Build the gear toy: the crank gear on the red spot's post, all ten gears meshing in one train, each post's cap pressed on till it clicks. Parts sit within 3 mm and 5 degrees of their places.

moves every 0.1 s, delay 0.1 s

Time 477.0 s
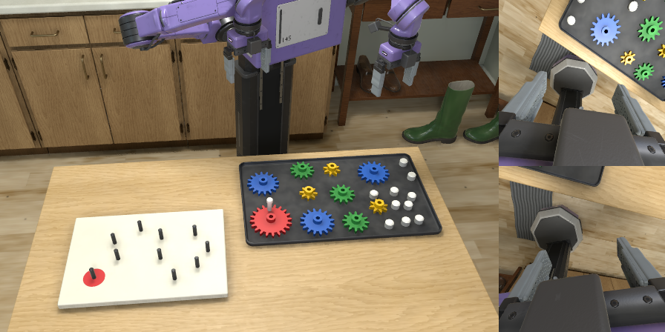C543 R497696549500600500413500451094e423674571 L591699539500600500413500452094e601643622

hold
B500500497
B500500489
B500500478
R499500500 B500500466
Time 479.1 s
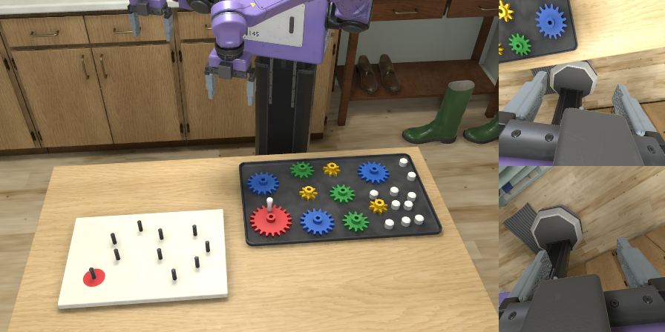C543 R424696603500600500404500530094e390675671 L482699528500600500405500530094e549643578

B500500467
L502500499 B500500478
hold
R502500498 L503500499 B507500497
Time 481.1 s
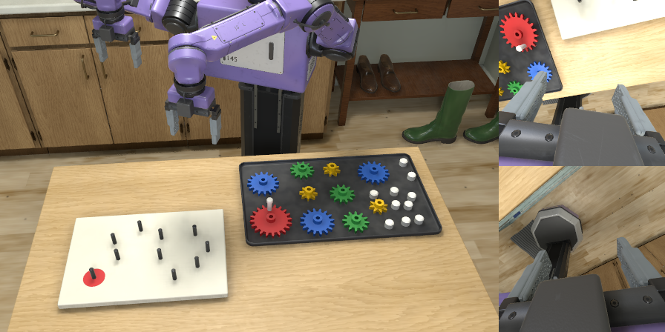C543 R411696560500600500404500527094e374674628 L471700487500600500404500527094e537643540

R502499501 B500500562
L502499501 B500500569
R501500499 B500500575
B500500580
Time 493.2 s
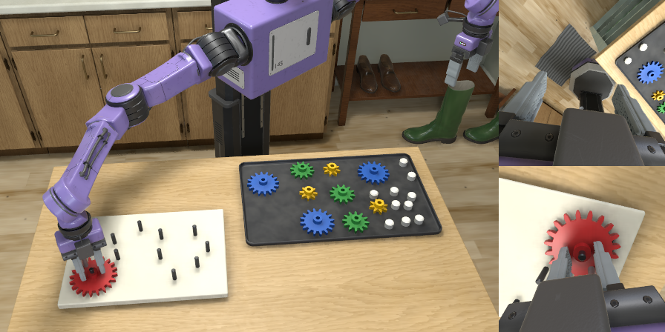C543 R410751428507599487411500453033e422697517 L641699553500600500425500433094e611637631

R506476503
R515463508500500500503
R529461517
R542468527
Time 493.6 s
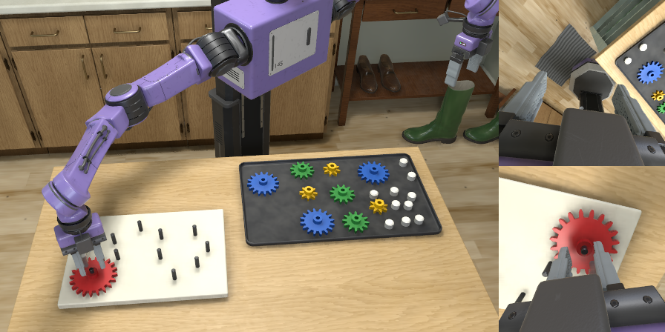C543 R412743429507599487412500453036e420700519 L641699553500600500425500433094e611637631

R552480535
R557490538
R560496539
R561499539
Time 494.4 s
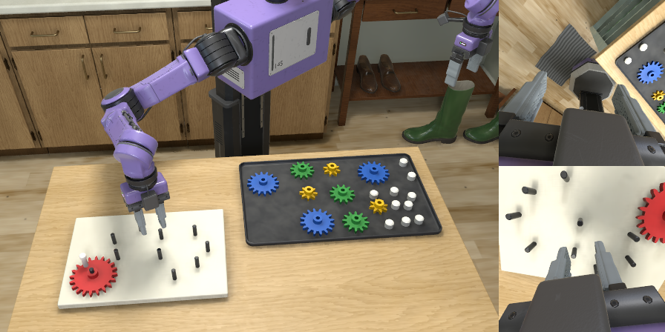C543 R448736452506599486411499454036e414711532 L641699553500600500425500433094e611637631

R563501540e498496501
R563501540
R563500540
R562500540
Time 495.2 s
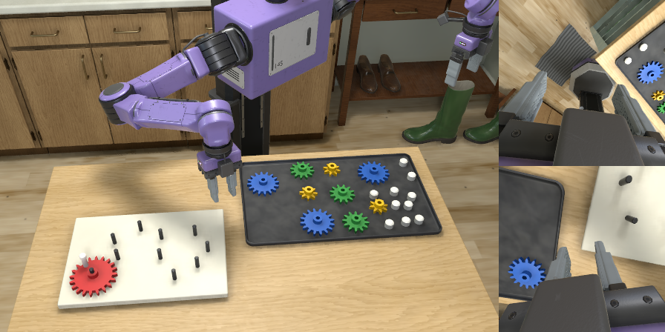C543 R488736478506599487411499454036e416702526 L641699553500600500425500433094e611637631

R563500540
R562501540
R562501540
R562501540
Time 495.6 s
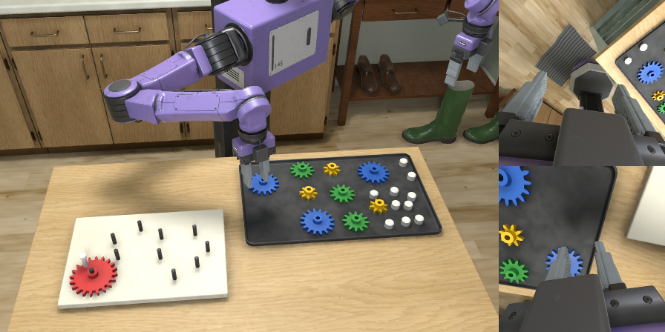C543 R508736491506599487411499454036e425690514 L641699553500600500425500433094e611637631

R562500541
R562500541
R562500541
R562501540
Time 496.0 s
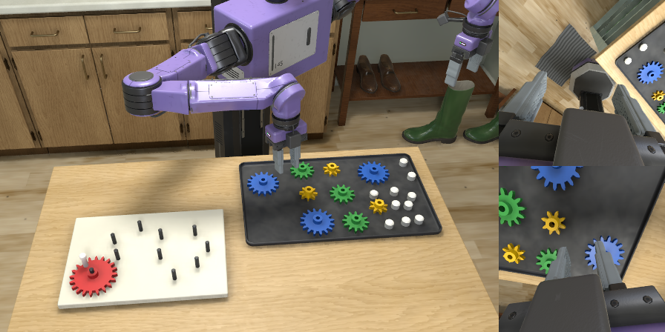C543 R528736504505599487411499454036e444675503 L641699553500600500425500433094e611637631

R562504540
R561509539
R553519535e569487494
R542530528
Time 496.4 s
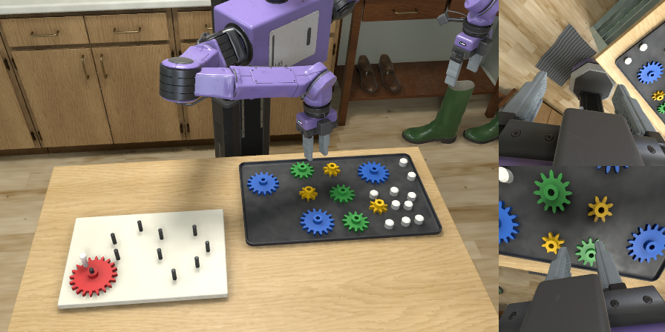C543 R548737517505599487411499454036e469664500 L641699553500600500425500433094e611637631

R527535518
R514532509
R505522503
R501511501
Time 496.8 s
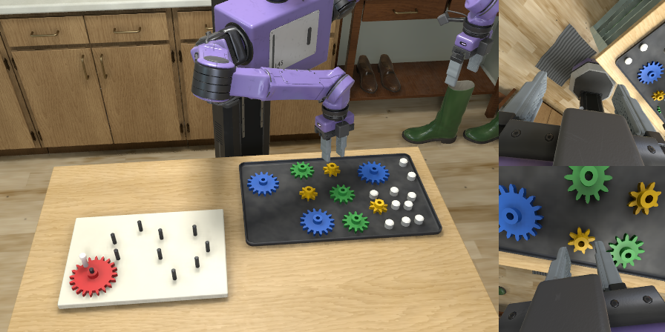C543 R557747522506599487411499454036e480667499 L641699553500600500425500433094e611636631

hold
R500501501
hold
hold
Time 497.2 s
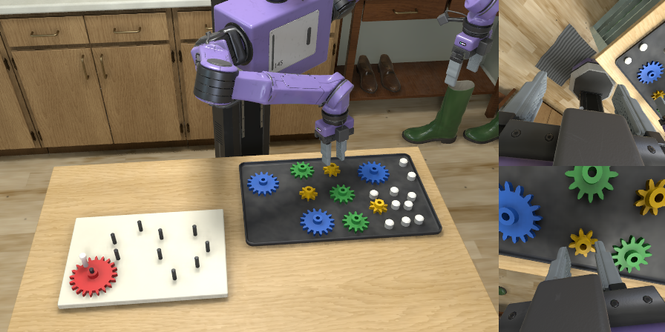C543 R557749523506599488411500453036e480668498 L641699553500600500425500433094e611637631

R499507499
R499513499
R499518499e501512496
R499517499e502512497
R499512500
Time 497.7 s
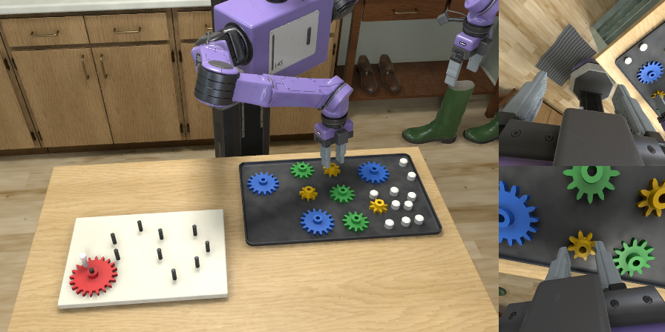C543 R557753523506599488411500453036e481670498 L641699553500600500425500433094e611637631

hold
hold
R500500500500500499464
hold
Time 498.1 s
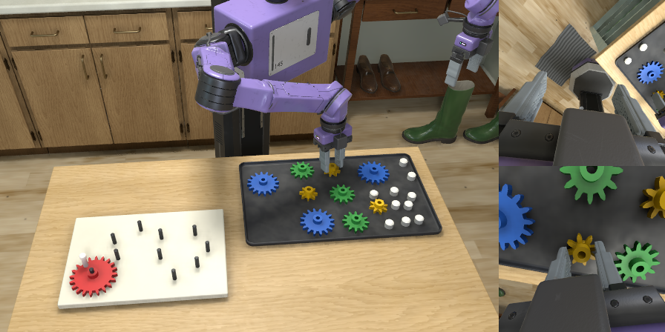C543 R556755522506599488412500453036e481671498 L641699553500600500425500433094e611637631

R500500500
hold
R500499500
R500493500
R500484500
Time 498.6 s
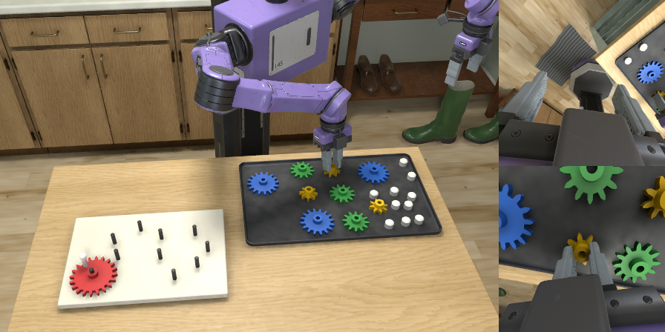C543 R556755522507599488412500453023e480671497 L641699553500600500425500433094e611637631

R497468498500501500500
R492455496500502500500e481480506
R480449488500504501500e466482506
R467452482500505501500e452489506
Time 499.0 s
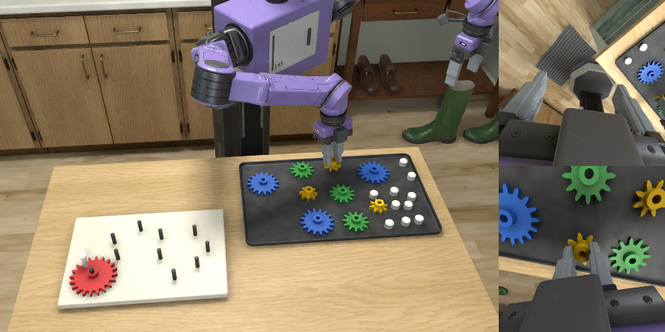C543 R555745522507599488411501455023e475666499 L641699553500600500425500433094e611637631

R454466473500505501500e440501507
R445480468500505501500e432515508
R440492465500505501500
R438498465500505501500
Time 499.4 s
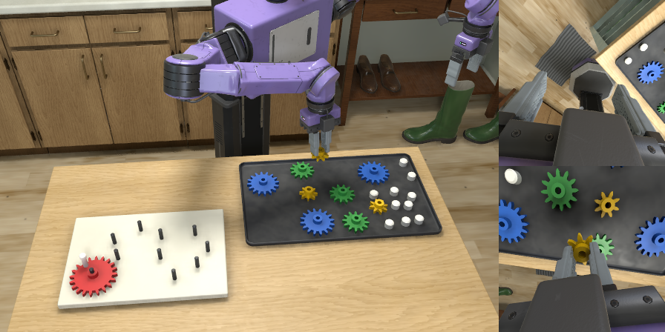C543 R541734513507599487409501460023e453669501 L641699553500600500425500433094e611637631

R438500465500505501500
R438501465500505501500
R438501464500505502500
R438501464500505502500
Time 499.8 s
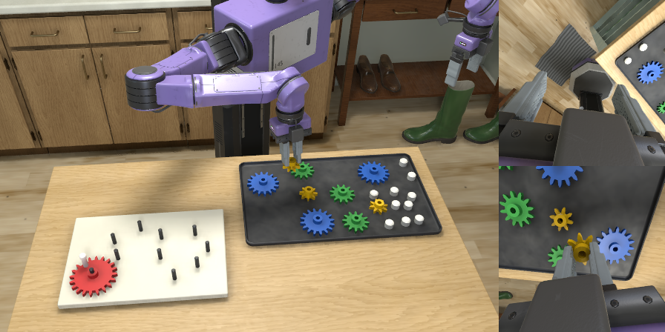C543 R521733501507599487406502465023e431683509 L641699553500600500425500433094e611637631

R438501464499505502500
R438501464499506501500
R438501464499506501500
R437501464500506501500
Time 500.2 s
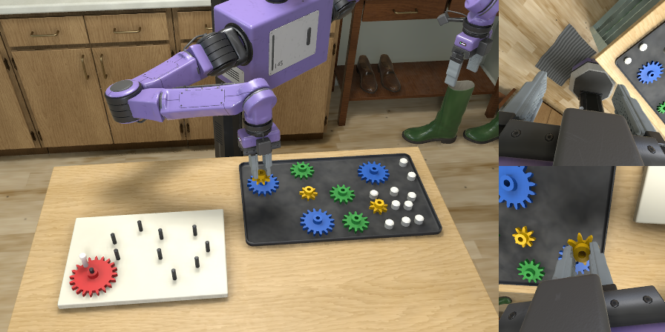C543 R501733489506599487405501470023e419700521 L641699553500600500425500433094e611637631

R437501464500505502500
R437501464500505502500
R437501464500505502500
R437501464500505501500
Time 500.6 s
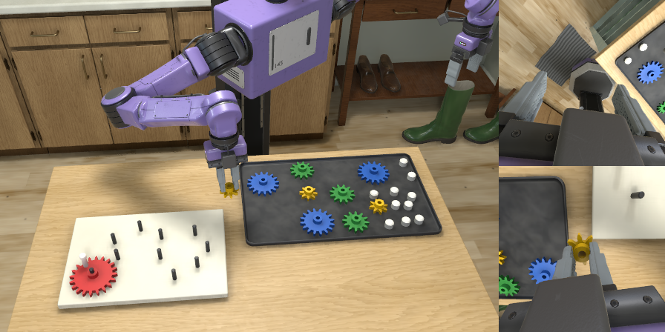C543 R482733477505599487403501475023e414710531 L641699553500600500425500433094e611637631

R437501464500505501500
R437501464500505501500
R437501464499506501500e501509505
R438501465500506501500e503508500
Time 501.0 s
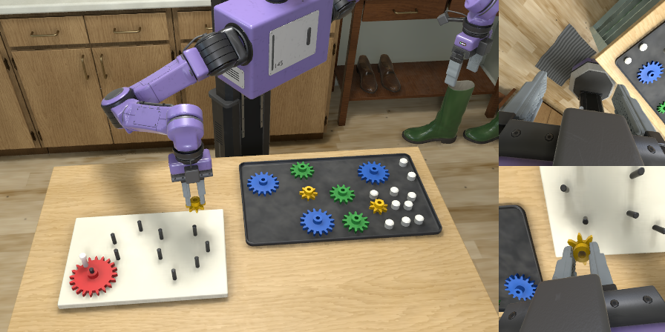C543 R461734465504599487402501481023e413713534 L641699553500600500425500433094e611637631

R438501465499506501500e505507496
R438501465500505501500e505502492
R437501464499505501500e506500489
R438503465500505501500e507496486
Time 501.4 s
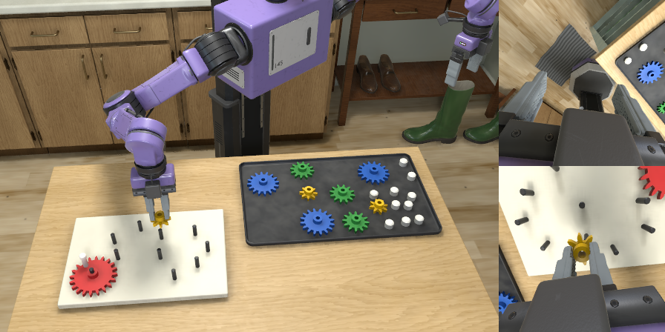C543 R442734453503599487401501487023e415714532 L641699553500600500425500433094e611637631

R444508468499505501500e505493487
R452514473499505501500e503491490
R467518482499504502500e501495495
R481518490e501500498
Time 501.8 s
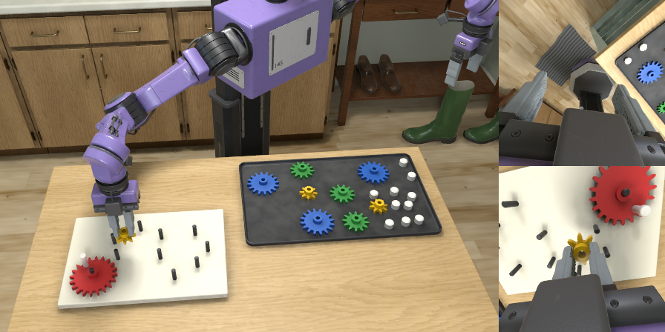C543 R424737443503599487400502492023e416712528 L641699553500600500425500433094e611637631

R492512496
hold
hold
hold
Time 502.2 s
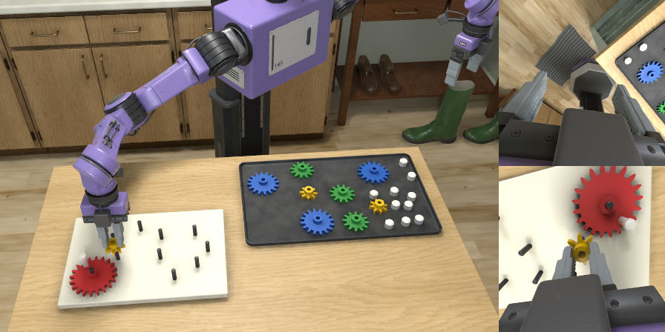C543 R421741441501599486400500494023e417712529 L641699553500600500425500433094e611637631

R500501500
R500502500
R501504500
R501505500
R501507500
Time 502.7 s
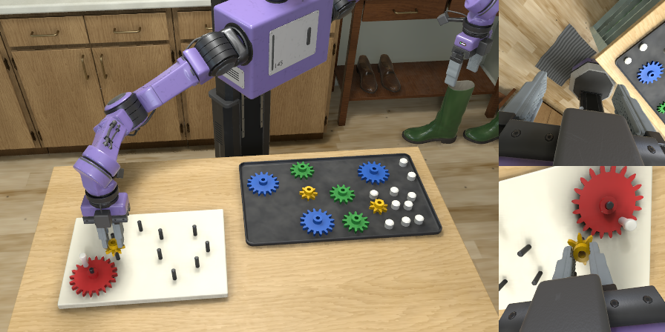C543 R421741441501599486400500494023e417713529 L641699553500600500425500433094e611637631

R500507500500499500500
R500508501
R500507501
R500507501
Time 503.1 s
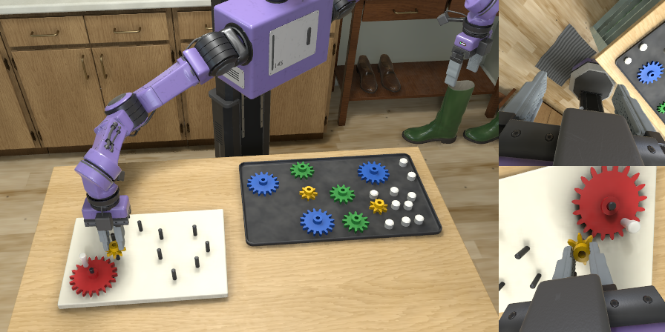C543 R421744441501599486400500493023e416714529 L641699553500600500425500433094e611637631

R500507500
R500507500
R500507500
R500507500
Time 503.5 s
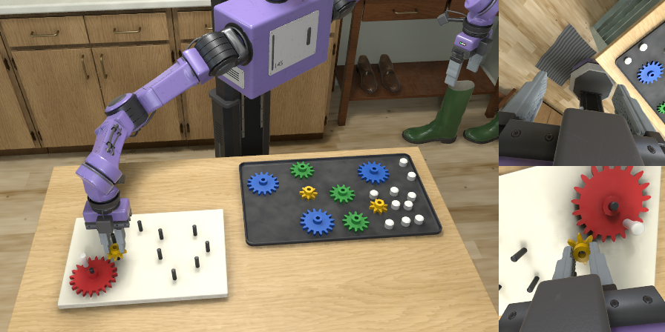C543 R421746441501599486400500493023e417714530 L641699553500600500425500433094e611637631

R500508500
R500508500
R500508500
R500507500
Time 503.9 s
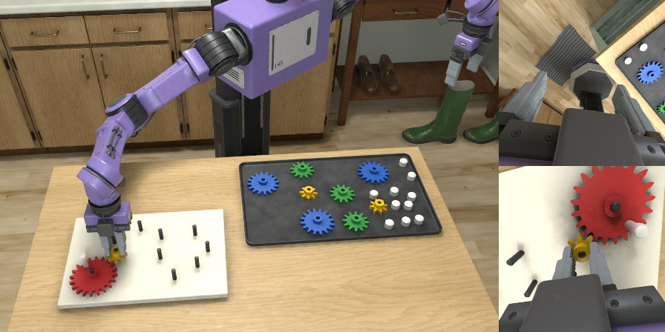C543 R421749441501599486400500493023e417715530 L641699553500600500425500433094e611637631

R500507501
R500505501
hold
R500501500
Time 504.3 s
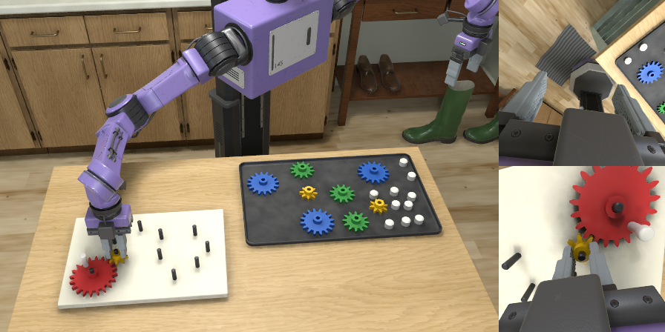C543 R421751441501599486400500493023e416716531 L641699553500600500425500433094e611637631

hold
hold
R500501500500500500510
hold
hold
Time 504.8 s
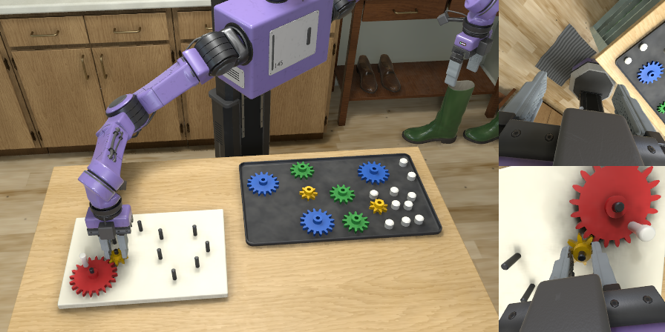C543 R421751441501599486400500493033e416716531 L641699553500600500425500433094e611637631

hold
R500498500
R500491500e501500498
R502482501e501498497
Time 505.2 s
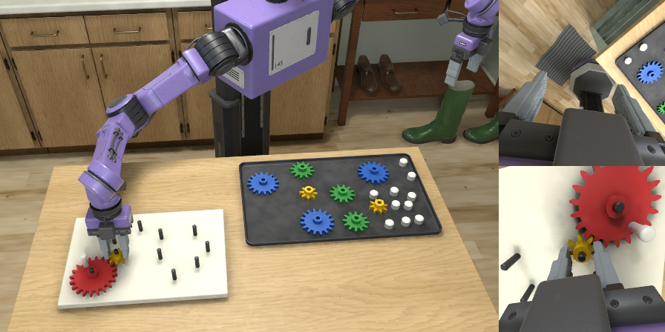C543 R421751441501599486400500493033e417716531 L641699553500600500425500433094e611637631

R510468506501500500500
R520460514501500500503
R535463525502500500500
R547473533
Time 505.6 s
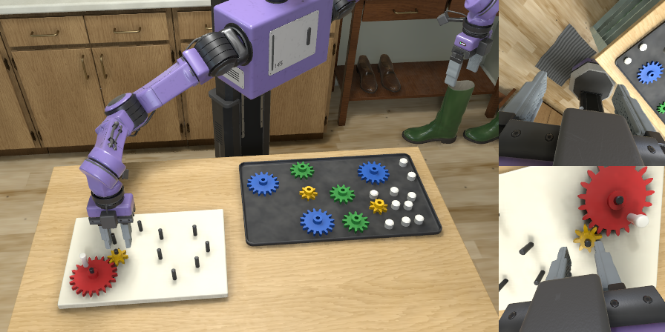C543 R428738446501599487400500493036e415713531 L641699553500600500425500433094e611637631

R555486538502500500500e492500514
R559494541503500500500e493499512
R560499541e494498510
R561500542503500500500e494493507
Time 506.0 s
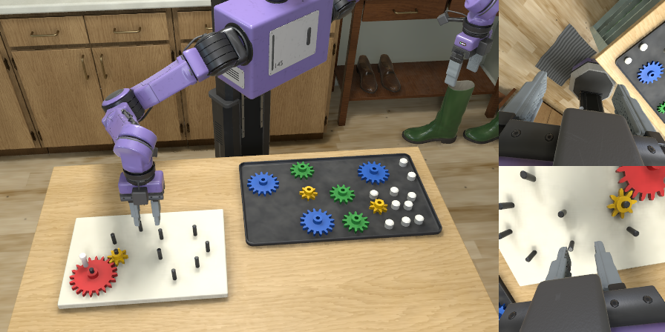C543 R444736457500599488400499493036e413713535 L641699553500600500425500433094e611637631

R561500542503500499500e495491504
R561500543503500499500e497489499
R561500543503500499500e499486494
R561501542503500499500e502486489
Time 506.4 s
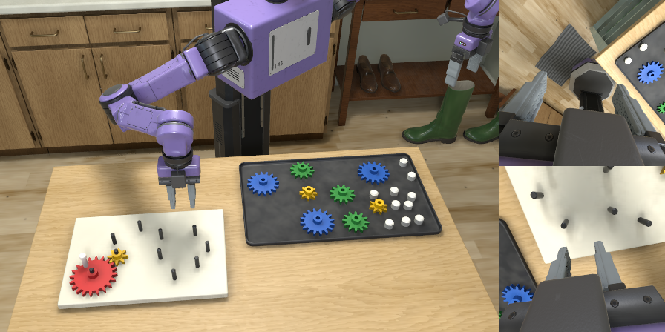C543 R464736471500600490400500493036e412710536 L641699553500600500425500433094e611637631

R561501542503500499500
R561501542503500499500
R561500543
R561500542503500500500
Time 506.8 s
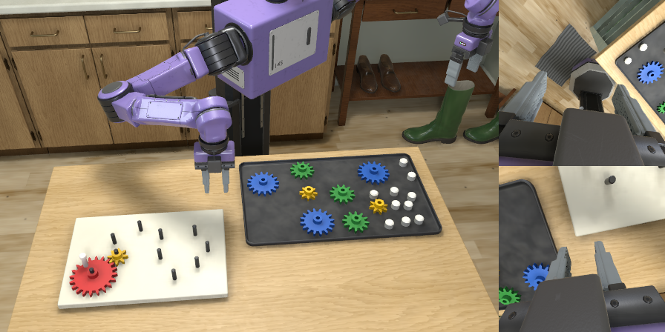C543 R483736484500600492400500493036e413704530 L641699553500600500425500433094e611637631

R561500543
R561500542503500499500
R561501543503499499500
R561500542
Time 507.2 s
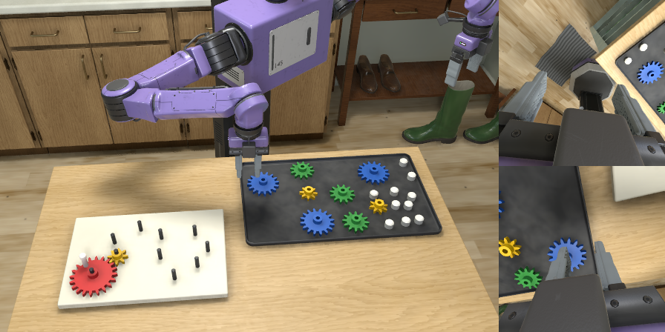C543 R503736498500600495400499494036e422693517 L641699553500600500425500433094e611637631

R561500543503500499500
R561501542
R560506542503500499500
R556514540
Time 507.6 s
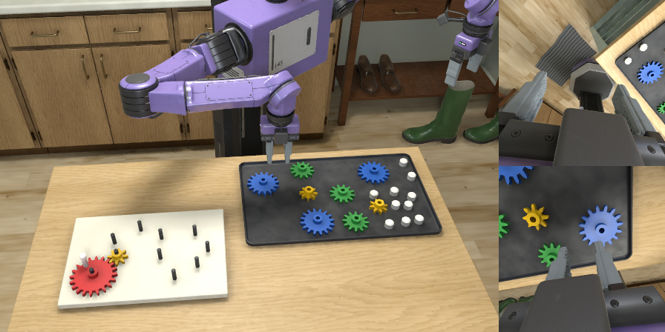C543 R522736512499600497400499494036e439680505 L641699553500600500425500433094e611637631

R546526533503500499500
R534535524e544497484
R519534514
R509528507
